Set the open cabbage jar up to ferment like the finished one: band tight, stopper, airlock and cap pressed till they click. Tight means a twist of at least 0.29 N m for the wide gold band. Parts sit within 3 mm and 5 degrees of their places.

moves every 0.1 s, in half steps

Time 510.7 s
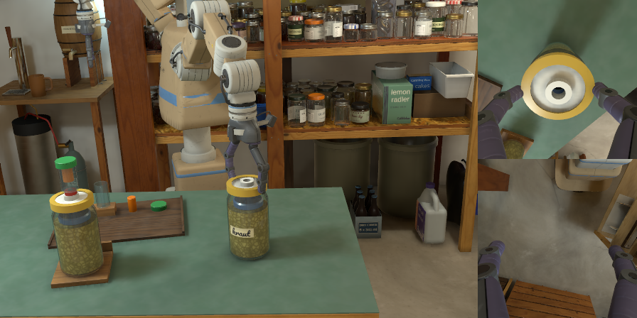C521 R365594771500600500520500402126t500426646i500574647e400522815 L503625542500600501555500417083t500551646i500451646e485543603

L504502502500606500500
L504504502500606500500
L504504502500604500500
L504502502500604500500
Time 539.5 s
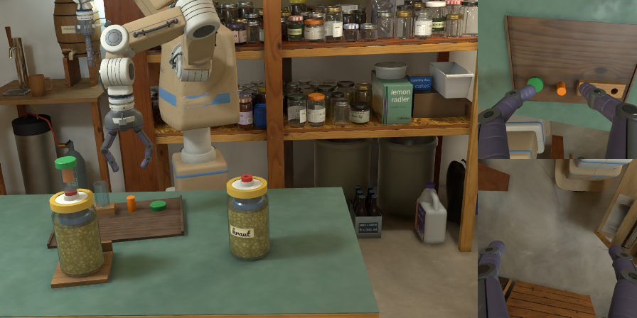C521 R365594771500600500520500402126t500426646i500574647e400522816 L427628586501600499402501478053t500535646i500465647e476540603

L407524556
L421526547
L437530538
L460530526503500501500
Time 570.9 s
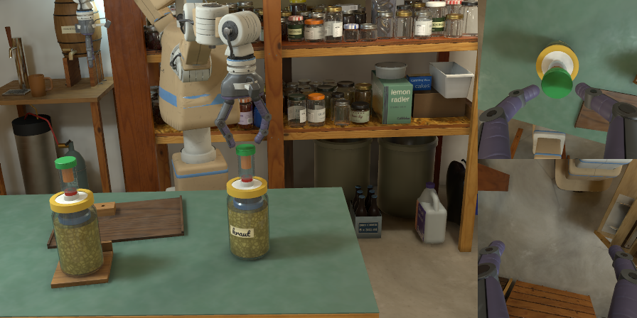C521 R365594771500600500520500402126t500426646i500574647e400522816 L503600542500600500406500465041t500529646i500471646e480544602

Lt500495500i500505500
Lt500495500i500505500
Lt500495500i500505500
Lt500495500i500505500
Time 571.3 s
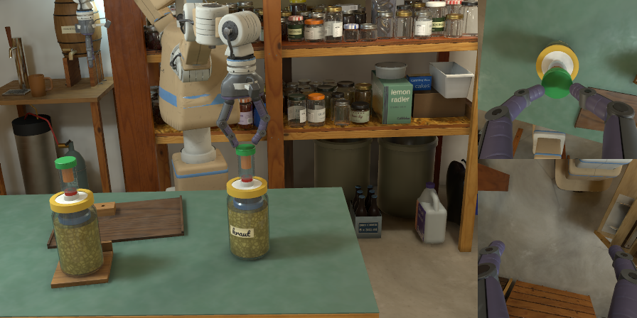C521 R365594771500600500520500402126t500426646i500574647e400522816 L503600542500600500406500465029t500523646i500477646e480544602

Lt500495500i500505500
Lt500495500i500505500
Lt500495500i500505500
Lt500495500i500505500
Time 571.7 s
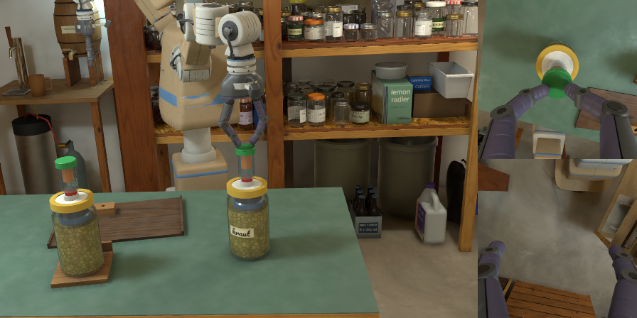C521 R365594771500600500520500402126t500426646i500574647e400522816 L503600542500600500406500465017t500516646i500483646e480544602

Lt500495500i500505500
Lt500495500i500505500
Lt500495500i500505500
Lt500495500i500505500
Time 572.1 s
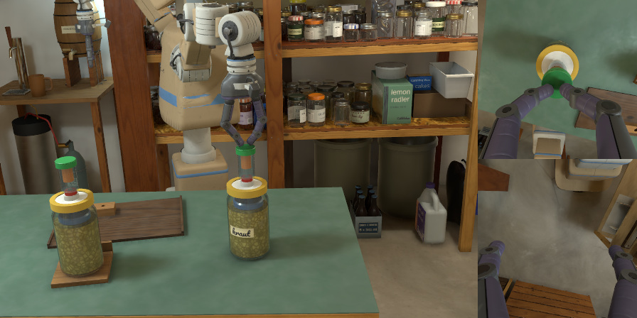C521 R365594771500600500520500402126t500426646i500574647e400522816 L503600542500600500406500465005t500510646i500489647e480544602

Lt500495500i500505500
Lt500495500i500505500
L502498503t500497500i500505500
L501508502t500497499i500505498
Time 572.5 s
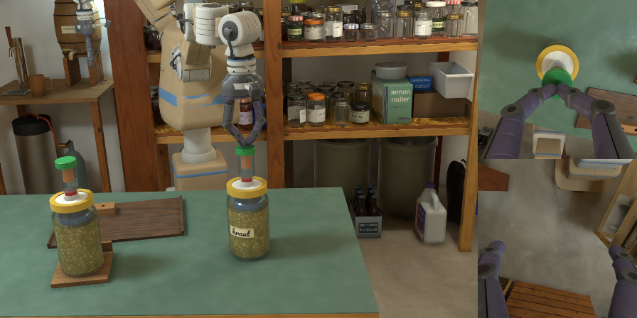C521 R365594771500600500520500402126t500426646i500574647e400522816 L503600542500600500406500465000t500506646i500492647e480544602

L503518501t500496498i500507497
L503524501503500501500t500494498i500508497
L502530499t500491497i500513495
L503536498504500502500t500491496i500514494
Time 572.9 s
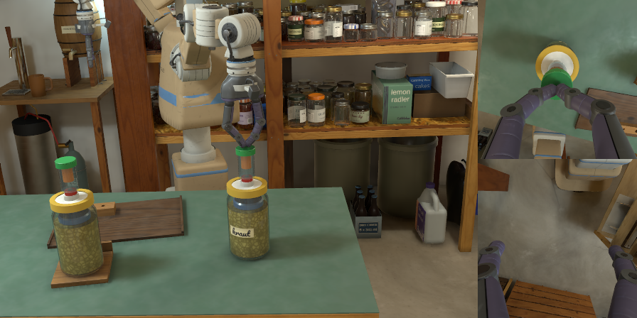C521 R364594771500600500520500402126t500426646i500574647e400522815 L503601542500600500406500465000t500505646i500493646e481545601

L503540498t500491496
hold
hold
L503528498
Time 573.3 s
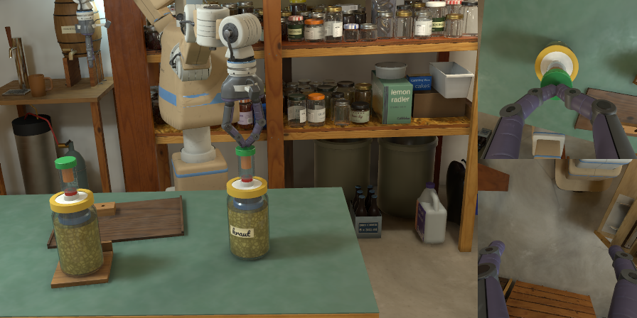C521 R365594772500600500520499402126t500426646i500574647e400522815 L503602542499600500406499465000t500505645i500493645e481545601

L504518500503500501500
L503510501502500499500
L504504502
L504504502
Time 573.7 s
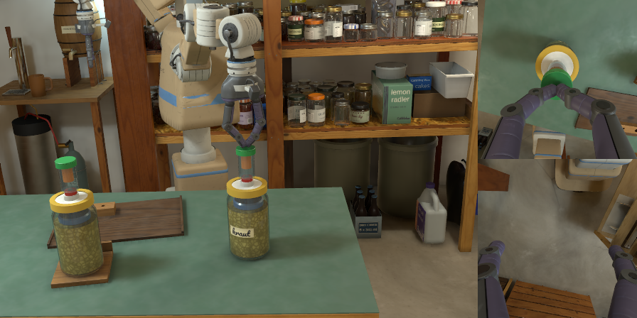C521 R365594771500600500520500402126t500426646i500574647e400522815 L503601542500600500406500465000t500505645i500493646e481544602

hold
L502504503
hold
Lt500492497i500513495
L502500503t500503500i500501499
L502496503497498499500t500525502i500478502
L502494503t500534501i500463500
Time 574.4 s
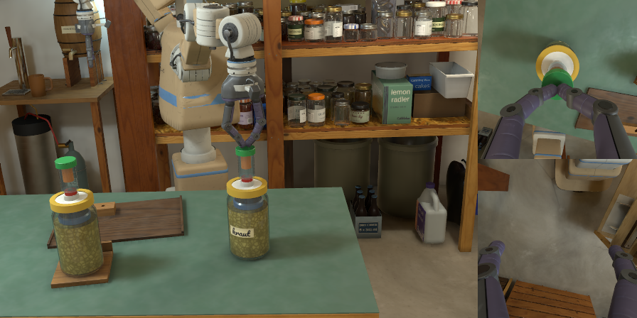C521 R365594771500600500520500402126t500426646i500574647e400522815 L503601542500600500407500464004t500511646i500490646e481544602

L500490504500500500500t500532501i500461500
L496480505t500523498i500470497
L489466504t500511499i500489499
L468458510t500504499i500499500e474488504
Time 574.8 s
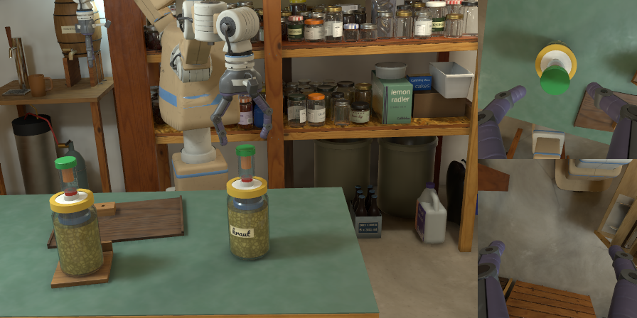C521 R365594771500600500520500402126t500426646i500574647e400522816 L501597542500600500407500464078t500546646i500452646e479542603

L445460514e465480507
L429466514
L427476514
L442486512500500500500
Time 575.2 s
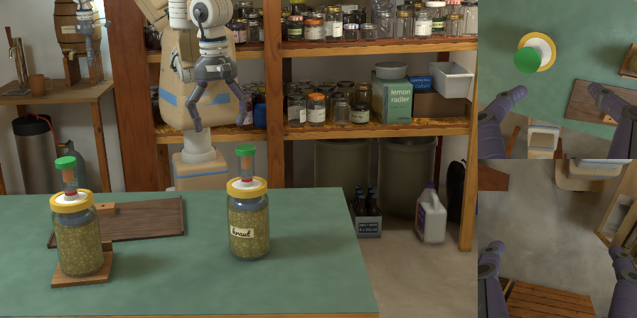C521 R365594771500600500520500402126t500426646i500574647e400522816 L487591544501600499407500464075t500546646i500454646e471537606

L461492509
L481496507
hold
hold
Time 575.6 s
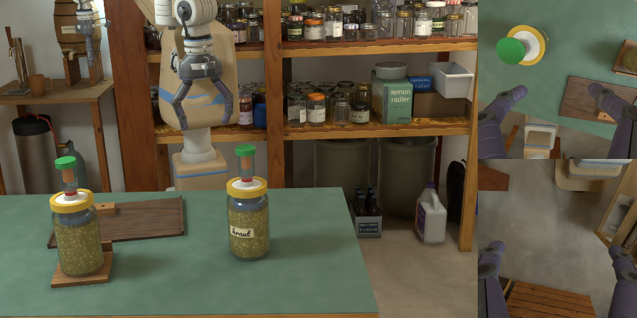C521 R365594771500600500520500402126t500426646i500574647e400522816 L482590545501600499407501464075t500546646i500454646e469535607

hold
hold
hold
hold
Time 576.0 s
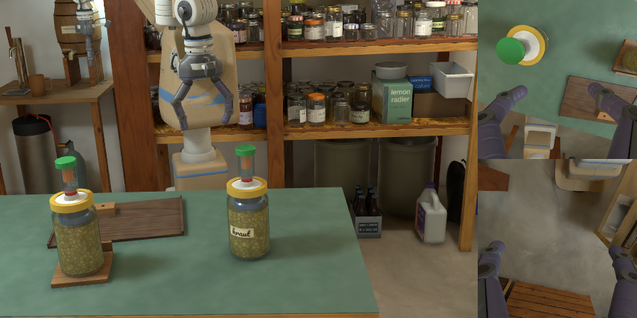C521 R365594771500600500520500402126t500426646i500574647e400522816 L482590545501600499407500464075t500546646i500454646e469535607

hold
hold
hold
hold
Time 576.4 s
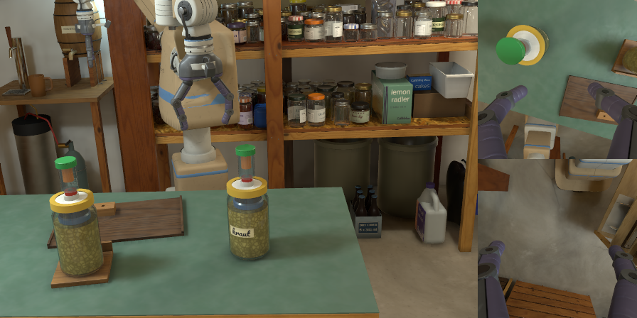C521 R365594771500600500520500402126t500426646i500574647e400522816 L482590545500600499407500464075t500546646i500454646e469535607

done
